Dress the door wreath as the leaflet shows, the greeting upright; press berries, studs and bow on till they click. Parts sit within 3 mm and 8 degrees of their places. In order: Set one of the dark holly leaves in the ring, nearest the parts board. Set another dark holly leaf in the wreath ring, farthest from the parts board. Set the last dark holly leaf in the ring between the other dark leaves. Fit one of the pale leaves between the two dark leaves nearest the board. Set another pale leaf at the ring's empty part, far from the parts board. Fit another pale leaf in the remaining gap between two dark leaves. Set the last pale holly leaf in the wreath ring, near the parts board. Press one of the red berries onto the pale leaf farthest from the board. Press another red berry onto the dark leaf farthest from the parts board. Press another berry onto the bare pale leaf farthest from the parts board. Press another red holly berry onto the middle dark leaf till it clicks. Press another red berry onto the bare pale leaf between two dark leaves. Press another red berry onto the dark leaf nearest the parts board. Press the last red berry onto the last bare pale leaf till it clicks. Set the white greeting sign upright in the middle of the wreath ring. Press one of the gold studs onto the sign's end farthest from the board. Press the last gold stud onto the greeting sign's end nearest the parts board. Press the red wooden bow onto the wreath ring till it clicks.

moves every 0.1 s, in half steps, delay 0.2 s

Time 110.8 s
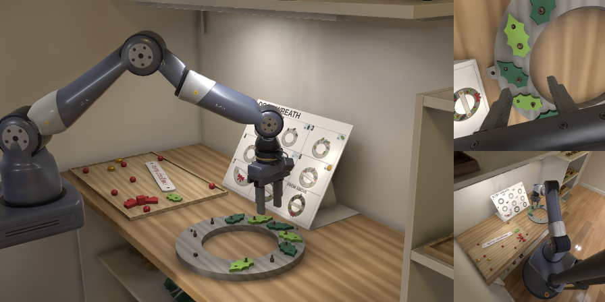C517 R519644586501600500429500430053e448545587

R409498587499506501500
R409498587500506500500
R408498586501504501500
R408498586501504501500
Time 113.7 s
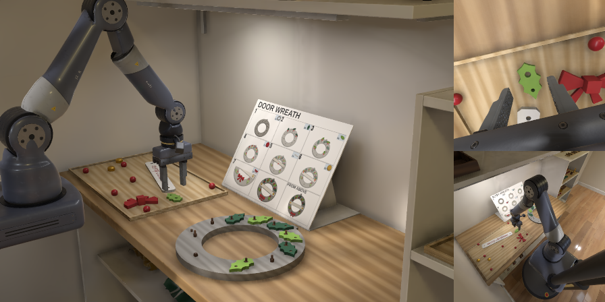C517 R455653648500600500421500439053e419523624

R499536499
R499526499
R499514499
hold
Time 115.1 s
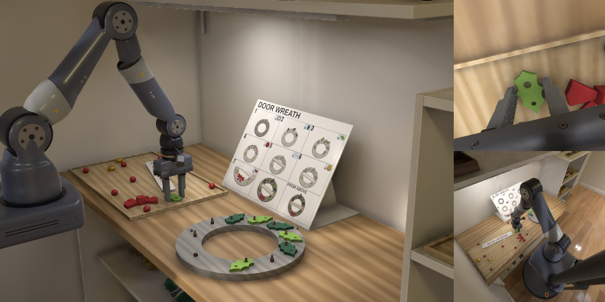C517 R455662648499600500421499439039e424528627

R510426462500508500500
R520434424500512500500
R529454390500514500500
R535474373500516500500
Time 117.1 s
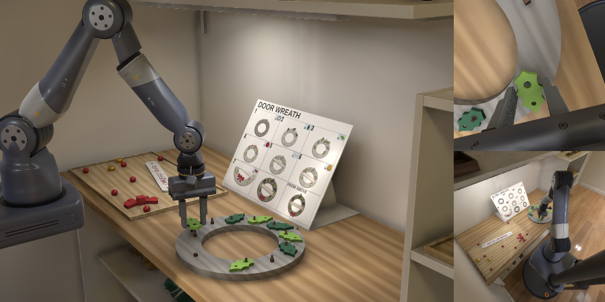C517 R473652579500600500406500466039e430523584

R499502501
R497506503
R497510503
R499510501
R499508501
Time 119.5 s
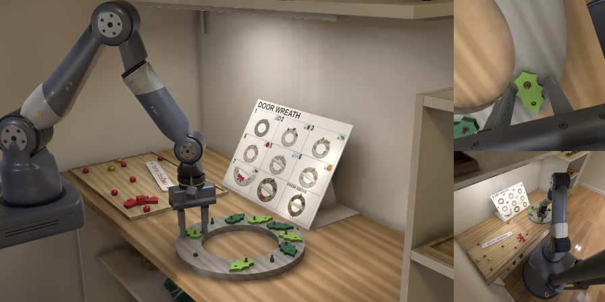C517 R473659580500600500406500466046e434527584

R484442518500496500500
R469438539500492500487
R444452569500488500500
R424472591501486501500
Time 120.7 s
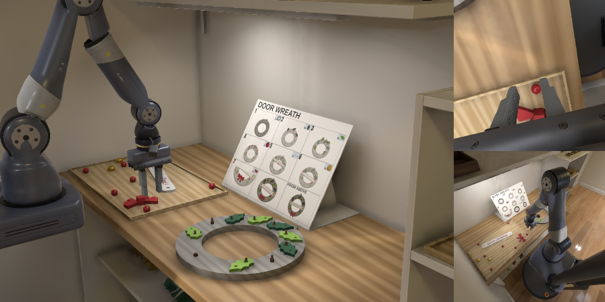C517 R441646620501600500417500444033e410511606

R489524514
R494518506
R499512501
R499508499
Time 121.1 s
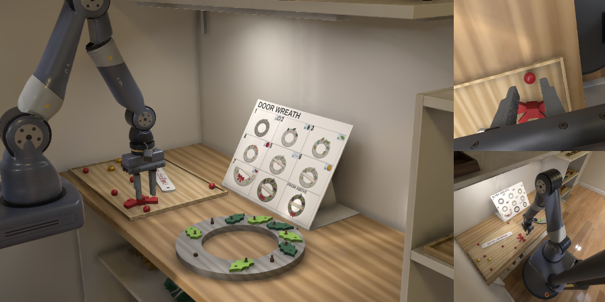C517 R437652626500600500418500443033e412514613

hold
hold
hold
R500516500
R500532500
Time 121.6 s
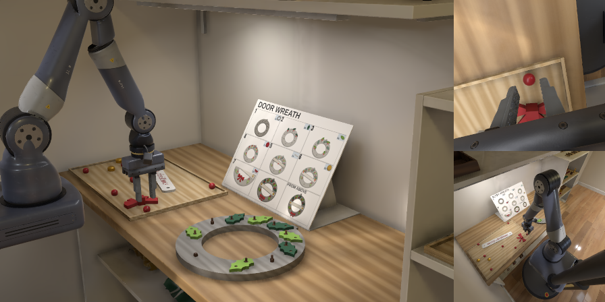C517 R436653626500600500418500443033e413515613

R500536500
R499532499
R499524499
R500514500
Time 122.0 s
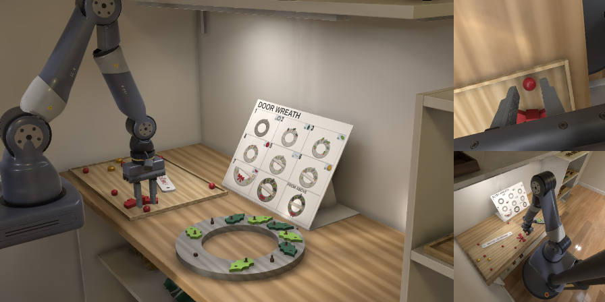C517 R437659626500600500418500443033e420520617

R500506500
hold
hold
R500498497500500500485
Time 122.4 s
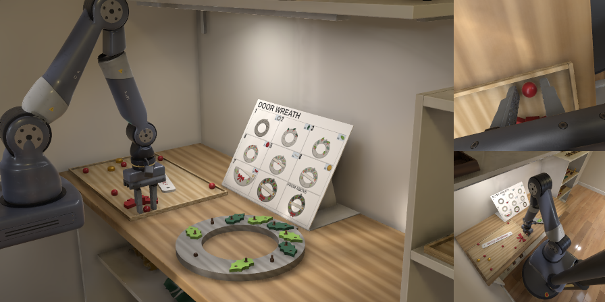C517 R437662626500600500418500443033e422522618

hold
hold
hold
R500500500500500500496
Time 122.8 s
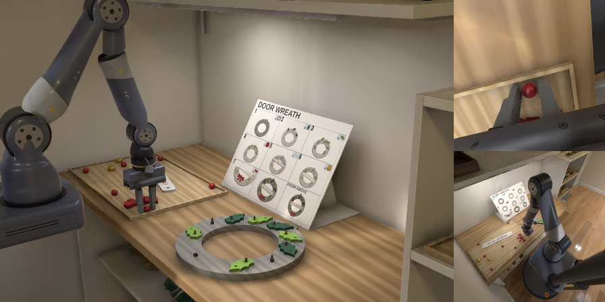C517 R437662626500600500418500443022e422522618

hold
hold
R499500499
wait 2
R499480499
R500460497
R510440487500506500500
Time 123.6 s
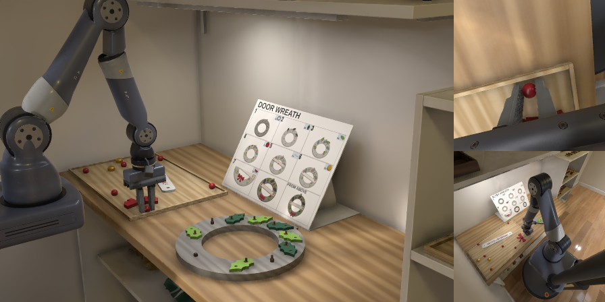C517 R437662626500600500418500443020e422522618

R523430472500512500500
R546436444500520500500
R564452417500526500500
R576474403500530500500
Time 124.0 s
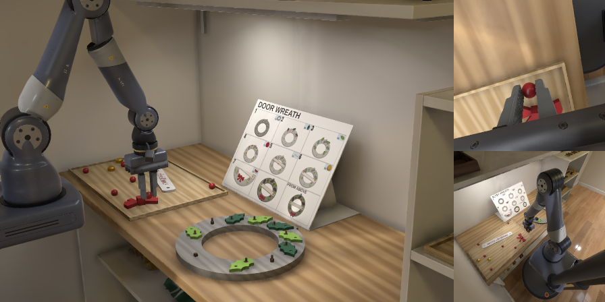C517 R440649621500600500415500448020e412513610

R578492400499532499500
R581500397499534499500
R580502399497536500500
R580502399497538500500
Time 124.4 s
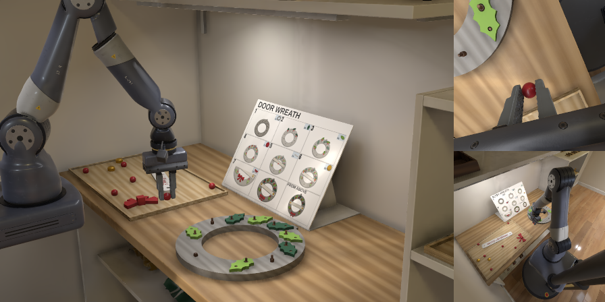C517 R459644598500600501404500472020e416513594

R583502399499538499500
R581502400500536500500
R578502400500536500500
R580504399499534499500
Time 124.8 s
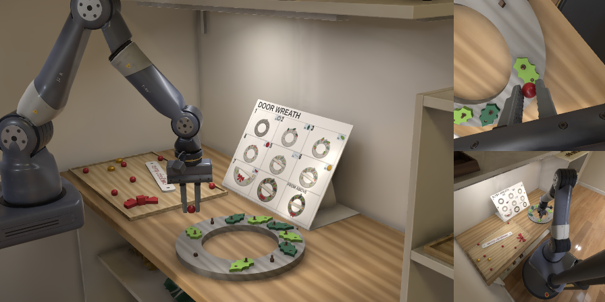C517 R474643579500600501400500497020e423517586

R578504400499532499500
R571504410499528499500
R564506420499522499500
R556510431499516499500
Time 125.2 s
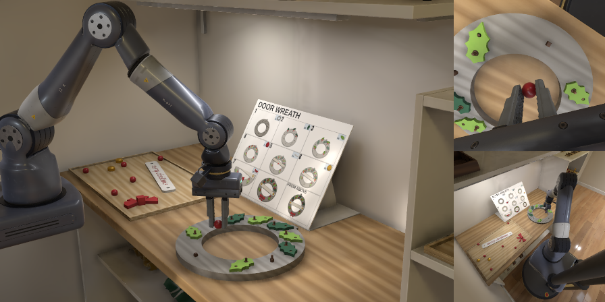C517 R491644557500600501402500522020e432527574

R544514442500512500490
R533516459500508500500
R521516473499504499500
R511514486
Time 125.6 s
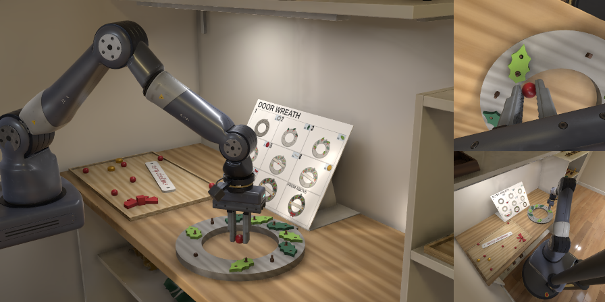C517 R503646543500600501406499533020e439537566

R504514493
R500510497
R499506499
hold
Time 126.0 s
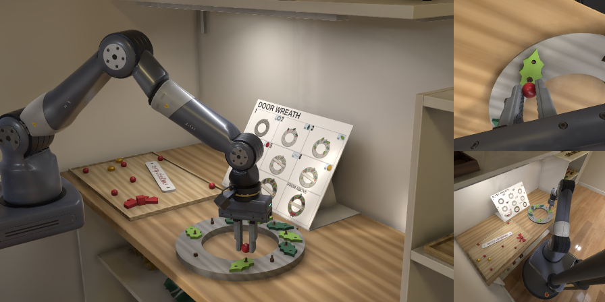C517 R505650540500600500406500534019e442542563

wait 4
R499498501
R499498504
hold
hold
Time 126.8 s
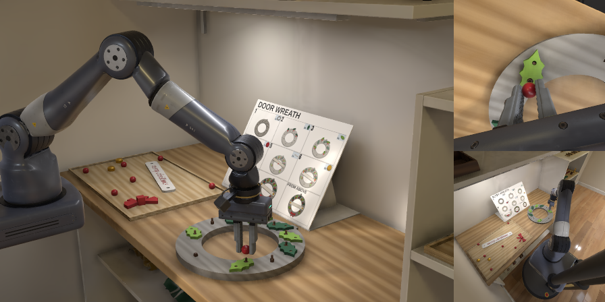C517 R505650540500600500406500534019e442542563

hold
R499502499
R499506499
R499508499
R497508500
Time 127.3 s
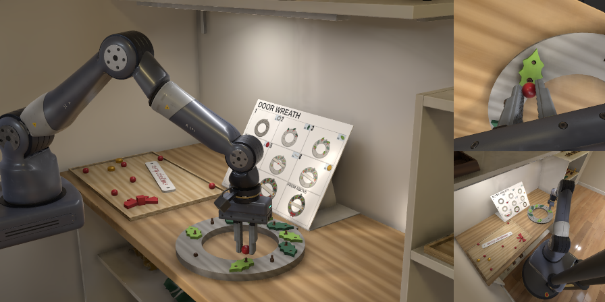C517 R505651540500600500406500534019e442542563

R497508500
R499508501
R500508500
R499508501
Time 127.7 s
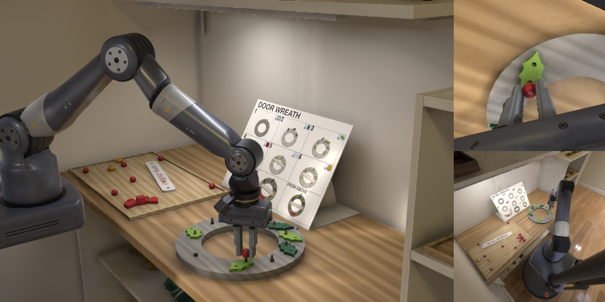C517 R505653540500600500406500534019e443543563

R497506500
hold
hold
hold
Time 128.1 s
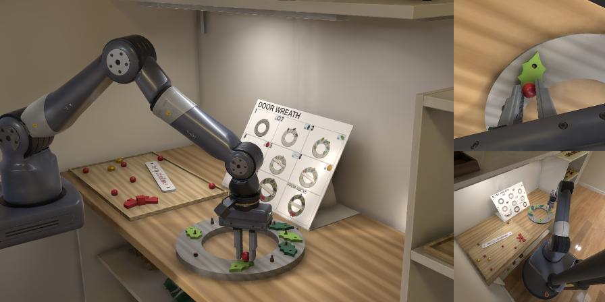C517 R505655540500600500406500534019e444544563

R499506501
R499512501
R499514501
R499514501
R499516501
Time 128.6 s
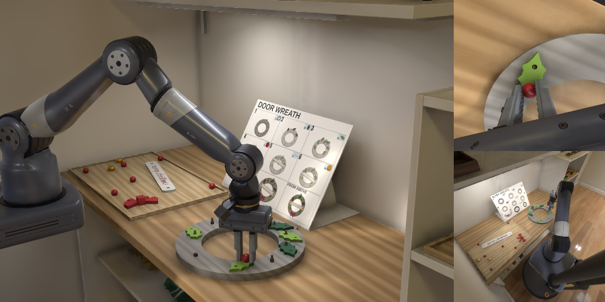C517 R505656540500600500406500534019e444545563

hold
R497504500
R497498500
R497496500
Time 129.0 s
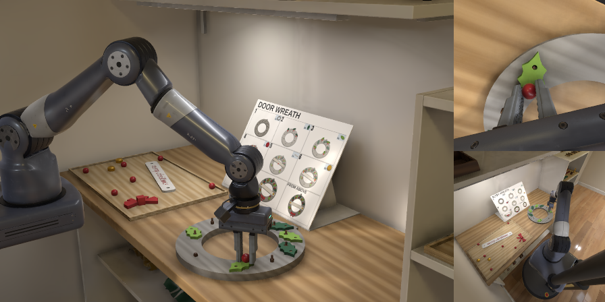C517 R505657540501600500406501534020e444546563

hold
hold
R500496500500500500510
hold
hold
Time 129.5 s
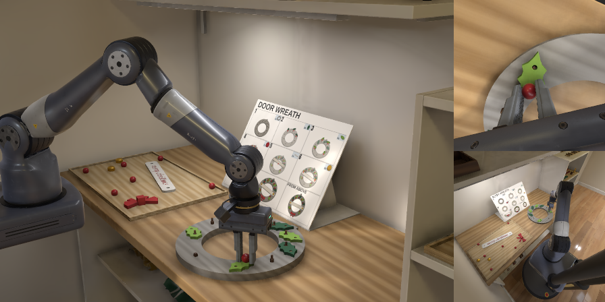C517 R505657540500600500406500534020e444545563

hold
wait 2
R497480500
R494460503
R483448520
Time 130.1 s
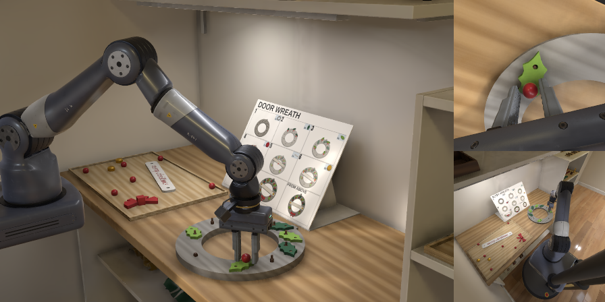C517 R505656540500600500406500534029e444545563

R466448542
R443460570
R426478590500500500503
R417490598
